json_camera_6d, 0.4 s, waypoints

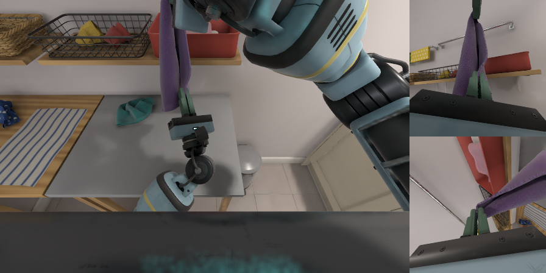R -56 -273 306, -40 -52 75, -15 85 51, 4. L -58 -118 434, -23 -97 12, 86 -15 48, 3. Base. Head 0 52. Camera 580, 0 -62 -79
{"right": {"position": [-0.056, -0.273, 0.306], "rotation": [0.904, -0.086, 0.418, -0.155, 0.847, 0.508], "gripper": 0.004}, "left": {"position": [-0.058, -0.118, 0.434], "rotation": [0.449, -0.215, -0.867, 0.863, -0.149, 0.483], "gripper": 0.003}, "base": [0.000, 0.000, 0.000], "head": [0.000, 0.908]}

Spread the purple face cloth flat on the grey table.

{"right": {"position": [-0.040, -0.268, 0.315], "rotation": [0.779, -0.116, 0.616, -0.275, 0.820, 0.502], "gripper": 0.000}, "left": {"position": [-0.069, -0.111, 0.430], "rotation": [0.481, -0.219, -0.849, 0.870, 0.001, 0.493], "gripper": 0.000}, "base": [0.000, 0.000, 0.000], "head": [0.000, 0.907]}
